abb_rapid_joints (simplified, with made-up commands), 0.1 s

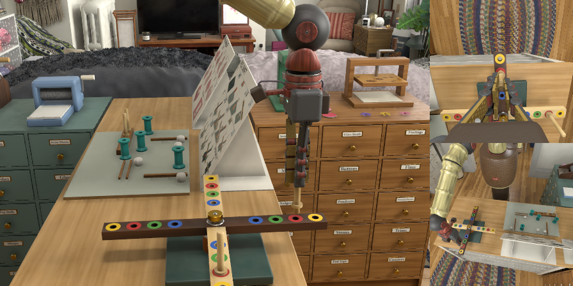R joints 9 71 12 38 0 58 -10, 845 -130 177, 1 0 -100, 2 -100 0, 9. Torso joints 429. Base. Camera 659 -956 574, 3 93 -37, 100 -4 -1
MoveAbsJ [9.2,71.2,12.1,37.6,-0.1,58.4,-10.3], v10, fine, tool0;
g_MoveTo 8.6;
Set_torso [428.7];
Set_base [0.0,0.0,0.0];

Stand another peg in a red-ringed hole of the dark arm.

MoveAbsJ [9.0,71.7,12.3,37.4,-0.1,57.9,-10.2], v40, fine, tool0;
g_MoveTo 0.0;
Set_base [-0.1,0.1,0.0];
